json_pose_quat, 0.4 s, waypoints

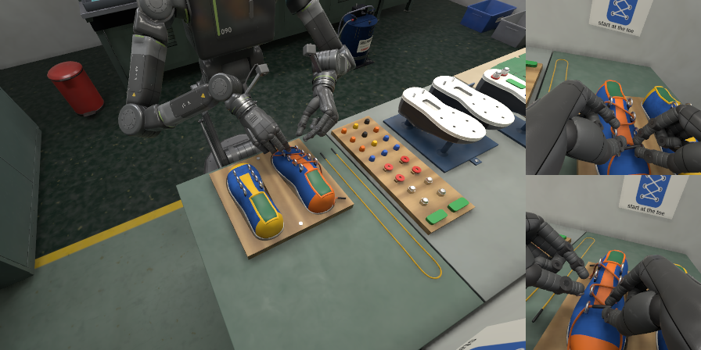R 512 -58 88, 33 46 -82, 94 -11 32, 0, tips 14 39 124, 16 55 126, 6 44 69, -10 41 61, -22 40 55. L 517 -7 117, 18 -80 -58, -98 -13 -12, 3, tips 15 -34 125, 15 -60 126, 7 -44 73, -10 -41 63, -21 -39 58. Base. Camera 928 -312 604, -56 24 -80, 45 89 -4
{"right": {"position": [0.512, -0.058, 0.088], "rotation": [0.052, -0.685, -0.665, -0.294], "gripper": 0.000, "thumb": [0.014, 0.039, 0.124], "index": [0.016, 0.055, 0.126], "middle": [0.006, 0.044, 0.069], "ring": [-0.010, 0.041, 0.061], "little": [-0.022, 0.040, 0.055]}, "left": {"position": [0.517, -0.007, 0.117], "rotation": [0.260, 0.649, -0.606, 0.379], "gripper": 0.003, "thumb": [0.015, -0.034, 0.125], "index": [0.015, -0.060, 0.126], "middle": [0.007, -0.044, 0.073], "ring": [-0.010, -0.041, 0.063], "little": [-0.021, -0.039, 0.058]}, "base": [0.000, 0.000, 0.000]}

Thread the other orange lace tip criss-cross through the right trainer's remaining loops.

{"right": {"position": [0.517, -0.066, 0.097], "rotation": [0.041, -0.609, -0.684, -0.399], "thumb": [0.015, 0.044, 0.123], "index": [0.017, 0.050, 0.124], "little": [-0.021, 0.040, 0.055]}, "left": {"rotation": [0.259, 0.649, -0.607, 0.379], "middle": [0.007, -0.044, 0.074], "ring": [-0.010, -0.040, 0.065], "little": [-0.021, -0.039, 0.060]}}
